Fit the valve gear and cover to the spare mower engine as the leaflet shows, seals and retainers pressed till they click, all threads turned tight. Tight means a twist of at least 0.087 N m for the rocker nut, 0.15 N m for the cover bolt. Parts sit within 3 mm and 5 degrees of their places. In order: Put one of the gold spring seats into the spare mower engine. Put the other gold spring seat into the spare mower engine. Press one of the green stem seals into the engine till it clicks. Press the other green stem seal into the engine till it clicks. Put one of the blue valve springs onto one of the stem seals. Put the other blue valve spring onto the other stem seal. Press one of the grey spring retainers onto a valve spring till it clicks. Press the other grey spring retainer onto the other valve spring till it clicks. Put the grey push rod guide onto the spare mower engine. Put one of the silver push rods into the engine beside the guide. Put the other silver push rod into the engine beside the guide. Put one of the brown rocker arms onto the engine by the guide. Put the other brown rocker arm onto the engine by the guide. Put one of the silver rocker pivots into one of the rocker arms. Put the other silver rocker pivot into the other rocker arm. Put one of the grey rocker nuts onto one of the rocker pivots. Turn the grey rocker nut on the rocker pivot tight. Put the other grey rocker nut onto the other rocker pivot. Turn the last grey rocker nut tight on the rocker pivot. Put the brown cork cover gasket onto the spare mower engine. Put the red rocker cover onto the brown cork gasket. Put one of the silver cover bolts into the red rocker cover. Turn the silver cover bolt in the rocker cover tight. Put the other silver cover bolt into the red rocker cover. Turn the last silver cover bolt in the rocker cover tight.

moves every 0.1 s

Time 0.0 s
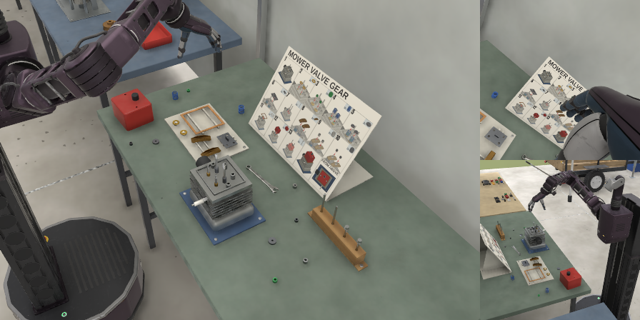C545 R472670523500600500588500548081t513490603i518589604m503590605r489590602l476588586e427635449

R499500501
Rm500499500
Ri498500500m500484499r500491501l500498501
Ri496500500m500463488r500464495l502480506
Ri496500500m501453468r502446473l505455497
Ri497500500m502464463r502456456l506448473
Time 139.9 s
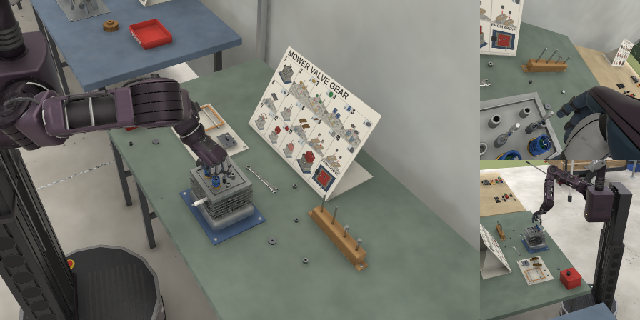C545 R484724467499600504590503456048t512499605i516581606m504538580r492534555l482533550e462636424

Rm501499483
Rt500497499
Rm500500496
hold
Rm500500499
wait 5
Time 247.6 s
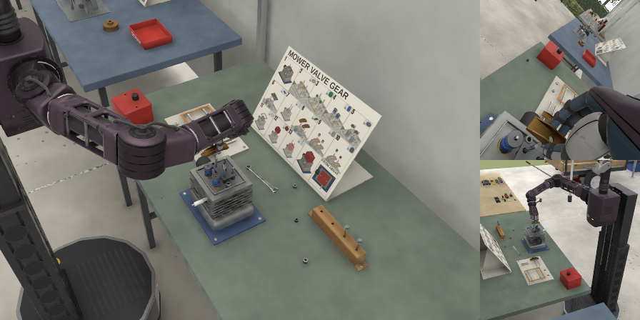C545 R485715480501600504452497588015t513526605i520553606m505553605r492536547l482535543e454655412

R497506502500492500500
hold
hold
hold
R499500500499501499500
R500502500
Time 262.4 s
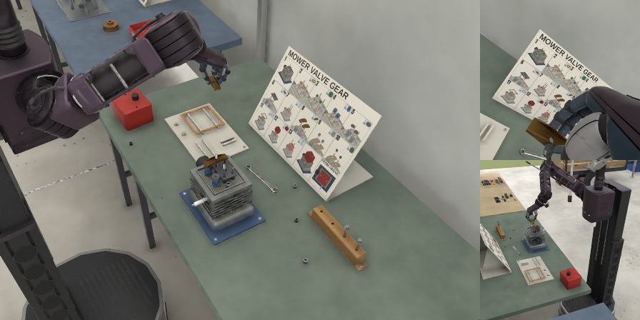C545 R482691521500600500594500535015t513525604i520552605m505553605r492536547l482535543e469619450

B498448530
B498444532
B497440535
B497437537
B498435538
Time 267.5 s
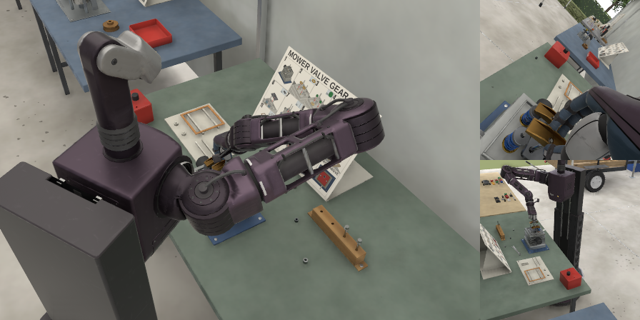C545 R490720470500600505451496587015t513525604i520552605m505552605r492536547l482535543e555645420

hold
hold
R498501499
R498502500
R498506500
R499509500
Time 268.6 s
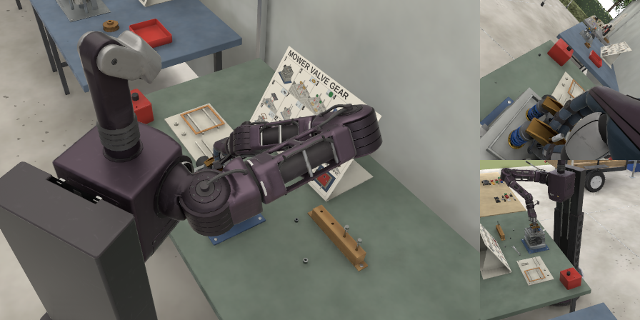C545 R490725470501600505450496586015t513525604i520552605m505552605r492536547l482535543e555650421

hold
R499501500t501509498i499495499m500497499
Rt500503500i500498500m500499500
Rt500499500i500501500m500501500
Rt500497500i500503500m500503500
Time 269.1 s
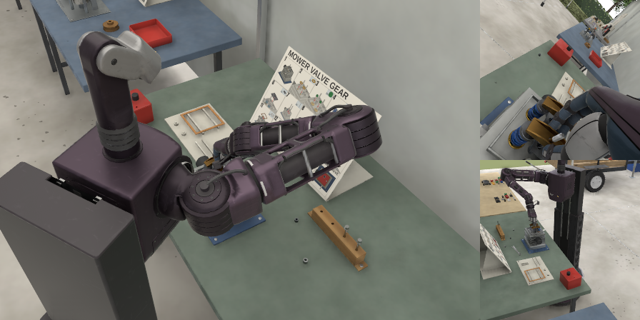C545 R490725470501600505450496586017t513524605i520552605m505553605r492536547l482535543e555650421

Rt500496500i500504500m500504500
Ri500503500
Ri500503500m500503500r500499502l500500501
Rr500499503l500498504
Rl500499503
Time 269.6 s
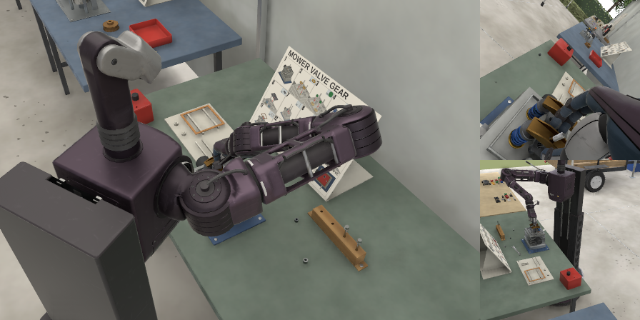C545 R490725470501600505450496586025t512520605i520557605m505558605r492535549l482535544e555650421

R498498499r500499505l501498504
R498496499l501499503
R499494500r500499504l501499503
R499493500
R499491500r500500502l500500501
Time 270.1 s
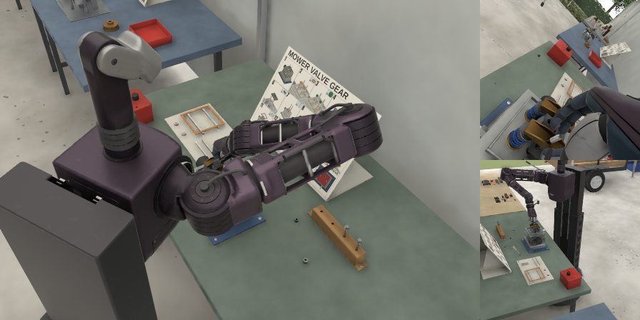C545 R490723470501600505450496586026t512520605i520558605m505558605r492534555l482533549e555648421

R499489500
R499485500t500501500
R498483500e496481498
R498487500
hold
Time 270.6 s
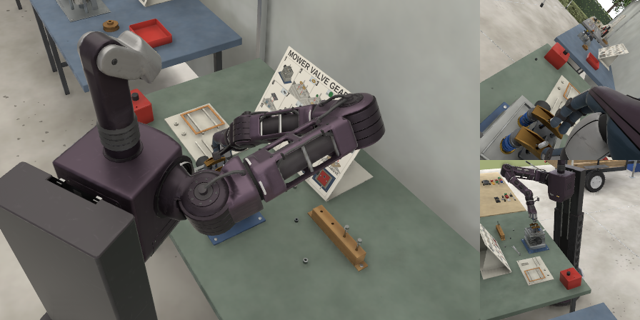C545 R490717470501600505450496586025t512521605i520558605m505558605r492534556l482533550e554641420

hold
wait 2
R499500500i500501500
Rt500496500i499505501m500497498
Rt500487501i498515502m499486488
Rt500477500i495524500m499481475
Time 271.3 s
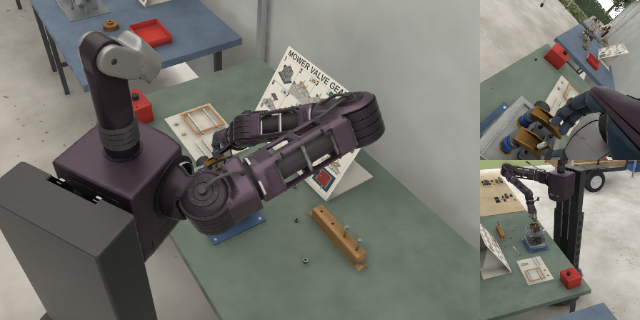C545 R490717470501600505450496586030t512517605i519564607m505553602r492534556l482533550e554641420

Rt500474498i494525497m500484467
Rt500480498m501492471
Ri497508498m501498486
Rm500498494
Rm500500496
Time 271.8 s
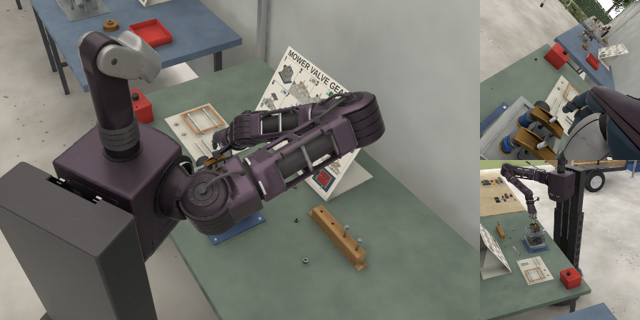C545 R490717470501600505450496586061t512490603i513589604m505537566r492534556l482533550e554641420

hold
R499499500500501500500t500509501i500495501
R503494501500503500500t500516501i500489501
R509491504500506500500t500515501i500485501
R518495507500512500500t500512500i500486500
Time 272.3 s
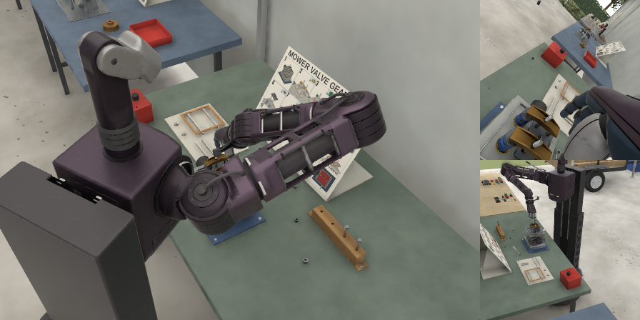C545 R491715470501600505452496588046t512501605i513581605m505537562r492534556l482533550e554640418

R526504510499518500500t500513500i500487500
R533514513499525500500t500514500i500487500
R536521514499529500500t500512500i500488500
R537526514500531500500t500503500i500497500r500500499e506526499
R537528514500531500500t500501500i500497500r499500500
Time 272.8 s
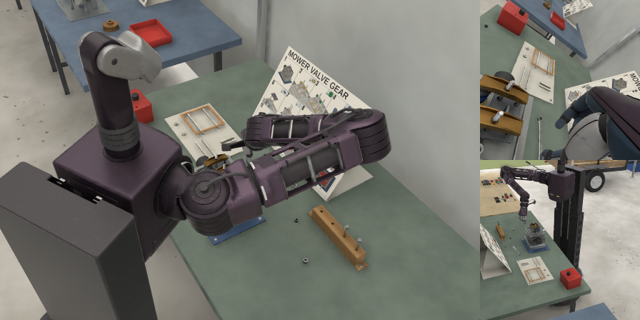C545 R508722476501600503492498600017t512519605i513560605m505537562r492534556l482533550e558648415

R537529515500531500500t500500499i500498500r500500499
R536530514500531500500t501506499i501492499m500500499l500500499
R535531514499532500500t500501500i500499500m500499500r501500500l500500501e498524509
R534532514500532500500t500505499i500496499m500500499l500500499
R533533514500532500500t500500501i499500500m500500501r500500501l500500501e493523514
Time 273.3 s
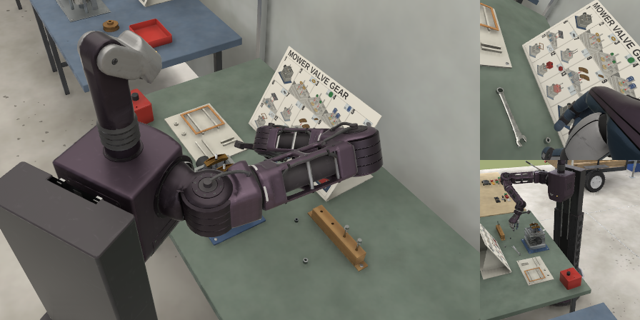C545 R526737483501600501543499590013t513522604i513557605m505536562r492534555l482533550e557661419

R533533513500532500500t500505499i500495499m500500499r499500499l500500499e491525515
R531532512500530500500t500501500i500499500m500500501r499500500l500500501e490523515
R528531510500528500500t500498501i500502501e489524514
R523528509500523500500t500496501r500500501e489520513
R518524507501518500500
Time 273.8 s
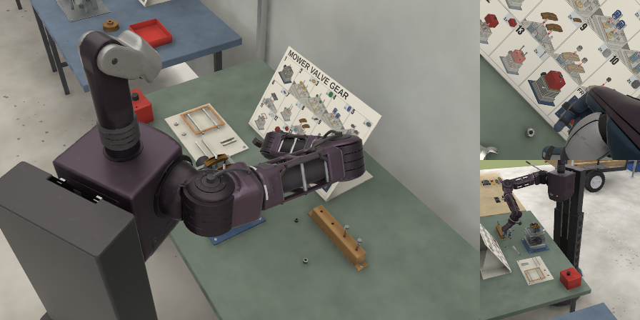C545 R541752489500600499581500559012t513522605i513557605m505536562r491534555l482533550e552672426

R512519505501511500500
R507515503
R503509502
hold
R499500500
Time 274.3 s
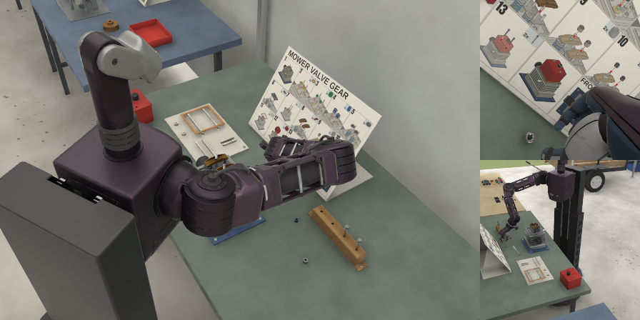C545 R545759491500600500586500551014t513521605i513557606m505537562r491534556l482533550e549677428

hold
hold
R496505505
R493510509
R492515510
R494516507
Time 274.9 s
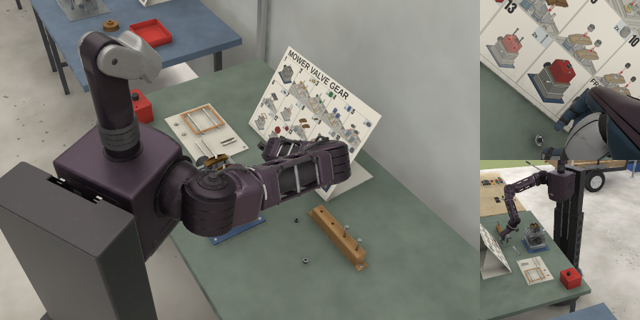C545 R543763493500600500586500551014t513521605i513557606m505537562r491534556l482533550e547680430

R497515503
R498511501
R499508500
R499506500
R499504500e497500504
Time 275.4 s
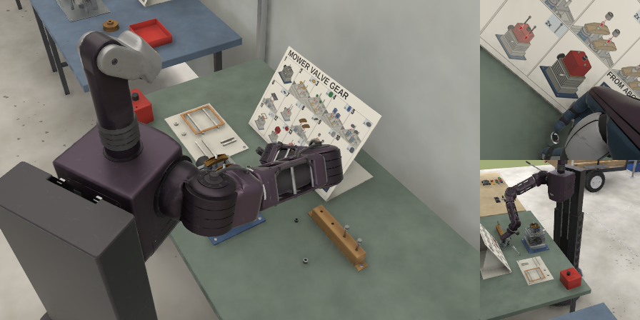C545 R543768494500600500586500551014t513521605i513557605m505537562r491534556l482533550e544684432

R499503500e498499503
hold
Ri499501500
hold
Rt500501500
Rt501501500
R499502499
R499500499i500501500
Rt501506500i500495500
